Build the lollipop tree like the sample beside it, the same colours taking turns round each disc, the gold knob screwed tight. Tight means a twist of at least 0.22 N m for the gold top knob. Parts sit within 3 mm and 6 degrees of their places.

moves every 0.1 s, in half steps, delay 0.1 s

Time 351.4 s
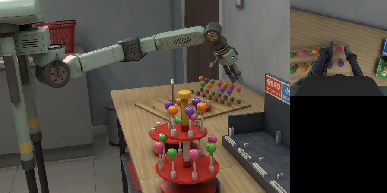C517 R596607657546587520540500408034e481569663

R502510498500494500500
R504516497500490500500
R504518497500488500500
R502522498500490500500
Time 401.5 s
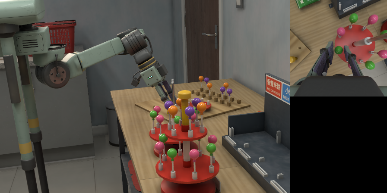C517 R518603563545589490475502403031e482559659

R503456510500498500500
R510450525500496500500
R520458550500494500500
R532474576500492498500
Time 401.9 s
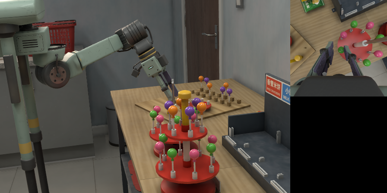C517 R519594567546589491477502403031e480555660

R539486593500488498500e463516562
R541496599500488498500
R541502599500488498500
R542506601500488498500
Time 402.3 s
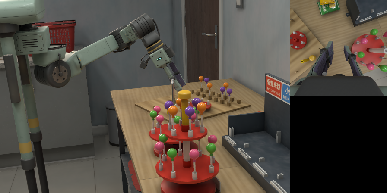C517 R527592586547588494484502401031e472558672

R539508599500486498500
R539512599500486498500
R539516597500488500500
R542518601500488500500e463532538
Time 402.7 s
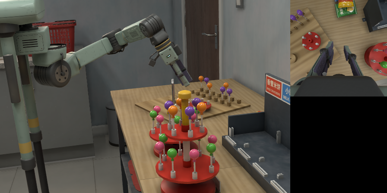C517 R535593604548588497492501400031e463562683

R539520599500488498500
R539524597500488498500
R539528595500488498500
R539534595500488498500
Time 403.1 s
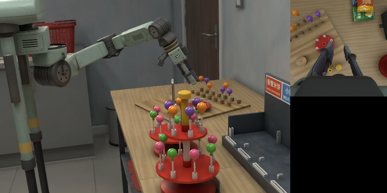C517 R544598628549587501502500400031e455568690

R533542582500490498500
R526548561500492498500
R515550534502494498500
R506546515
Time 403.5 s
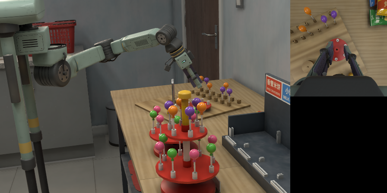C517 R550606642549587503508500400031e450573694

R500532502
R498514500500500500500
hold
hold
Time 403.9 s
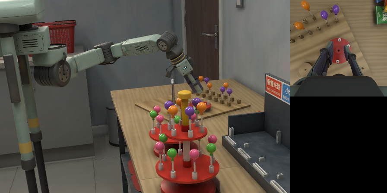C517 R551613644550587505509500400031e449577695

hold
R502514498
R502530498e502522500
R502542500
R502544500
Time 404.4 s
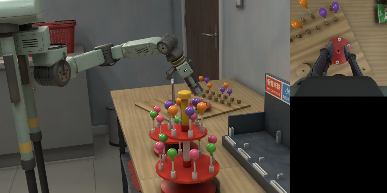C517 R551617644550587505509500400031e450579695

R500540500
R500532500
R500518500
hold
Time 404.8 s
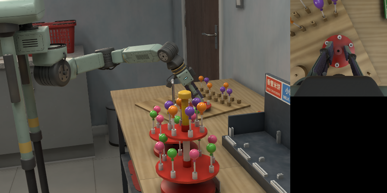C517 R551625644550587505509500400031e449583695

hold
hold
R500500500500500500469
hold
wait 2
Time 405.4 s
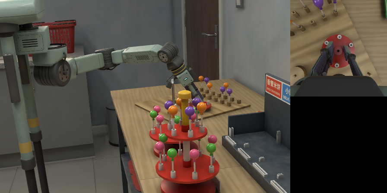C517 R551625644550587505509500400026e449583695

R500500500
hold
hold
hold
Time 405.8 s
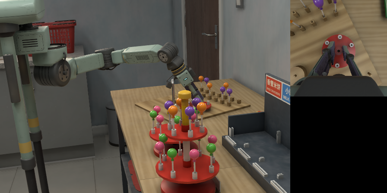C517 R551625644550587505509500400022e449583695

R500488498
R500466498
R496440484500502500500
R488420463500504500500
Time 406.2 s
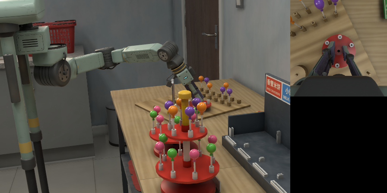C517 R551622644550587505509500400021e449582695

R481414442500504500500e526456482
R477414427500504500500
R473422419500504500500
R473426415500506500500
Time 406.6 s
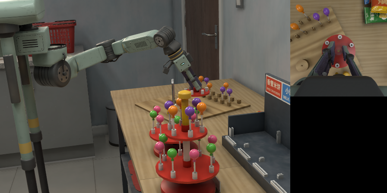C517 R548605633550587503506500400021e454573692

R472432411500506500500
R472436409500506500500
R472436407500506500500
R472438409498506500500e541462451
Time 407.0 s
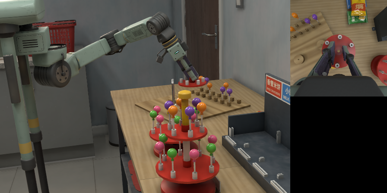C517 R542590614550586502503501400021e461562685

R471440405498506502500
R471444405500506502500
R469446406500506500500
R469444402500506498500
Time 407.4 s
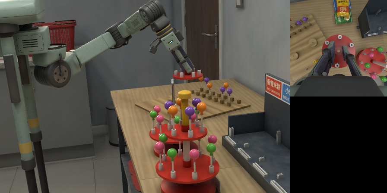C517 R536578595549587499498500400021e469552673

R469448402500506500500
R468450400500508500500
R469454402
R469456402498506500500
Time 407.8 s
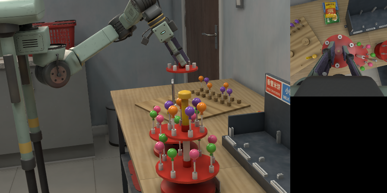C517 R529567574550587497494501400021e475542658

R469460402498508500500e520470418
R468468400500508498500e520480416
R473488417500506498500e527504425
R481512442e527522449
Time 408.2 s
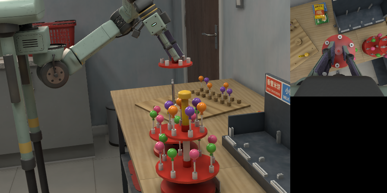C517 R522558553549587495489500401021e479535641

R492532473e519524479
R498540488
R500532498
hold
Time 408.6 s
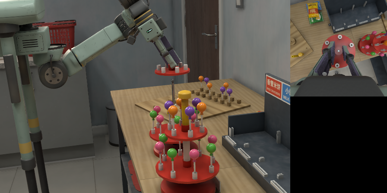C517 R520563545550587494488500401021e483539634

hold
hold
R500500500
R500504500
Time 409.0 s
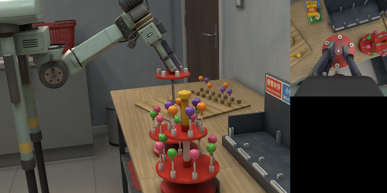C517 R520565545550587494488500401021e484540635

R500512500
R500518500
R500520500
R500514500
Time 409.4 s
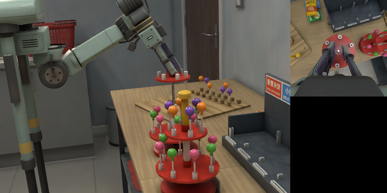C517 R520568545550587494488500401021e484541635

hold
hold
hold
R500516500
R500532500
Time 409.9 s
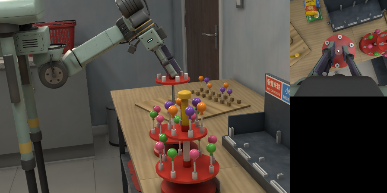C517 R520569545550587494488500401021e484542635

R500544500
R498546500
R500560500
R502558498
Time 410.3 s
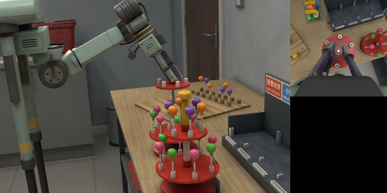C517 R520576545550586494488500401022e485545637

R498544500
R500542500e509524503
R500534500
R500522500
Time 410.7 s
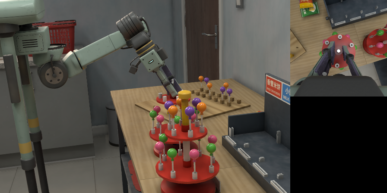C517 R520586545550586494488500401021e487550638

R498510500
hold
hold
hold
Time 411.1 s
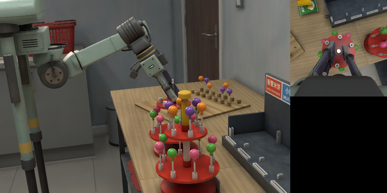C517 R520590545550586494488500401021e488551638

hold
R500502498500500502511
hold
hold
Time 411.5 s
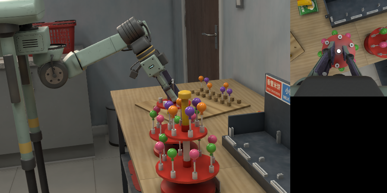C517 R520590545550586494488500401021e488551638

hold
R496492503
R486476504
R477458506
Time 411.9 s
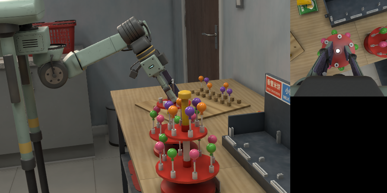C517 R519589545549587494488500401033e488551638

R469444507
R469448525
R478464556502496500500
R491482584500494500500e476506570
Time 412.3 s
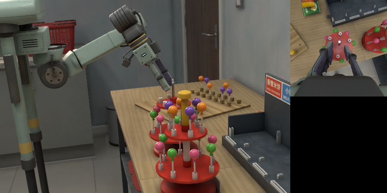C517 R514579548549587494488500401033e485546640

R499496601500494500500e473522589
R503508611500494502500e466530596
R505516611502494502500e460532595
R507520610502492500500e453532592
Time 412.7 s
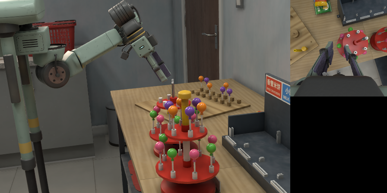C517 R512578567550587496492500400033e479549657

R509522610500492500500e433510593
R508526606500494502500e427508588
R508530608502494502500
R510532606500492500500
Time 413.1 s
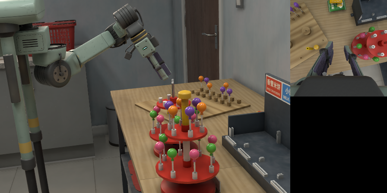C517 R514582590550587498497500400033e466553677

R512536603500492500500
R510540602500494500500
R511544599502494502500
R511550597502494500500e432556547
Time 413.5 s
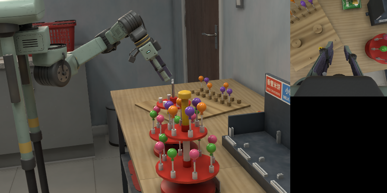C517 R516590612550587500501500400033e452563691

R510560592500494500500e433562541
R508568576500494500500e442558531
R506572552e460554518
R503570530e472544512
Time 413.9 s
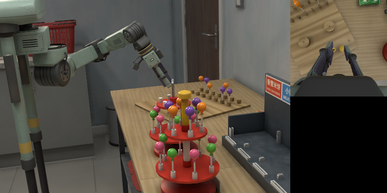C517 R518602631549587502505500400033e438575700

R502556512
R501536504
R498516500
hold
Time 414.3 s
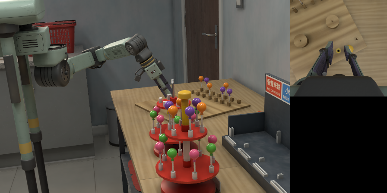C517 R519614635549587503506500400033e434583702

hold
hold
R502500500500500500492
hold
R500500500
